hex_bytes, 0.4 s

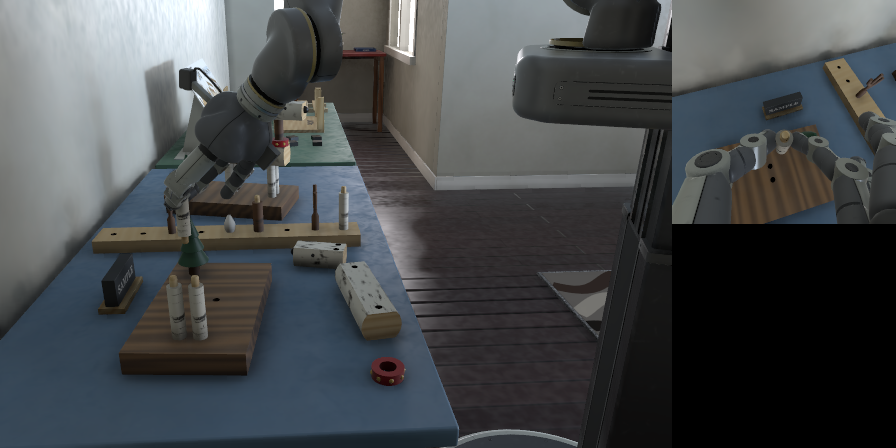R -217 250 772, -64 74 20, 30 0 95, 12, tips 0 -19 175, 30 94 176, 0 16 178, -30 94 176. Camera 438, 0 36 93, 100 0 0

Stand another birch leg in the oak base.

5556EA9267C0800857FFF800800800800800800800800800800800800
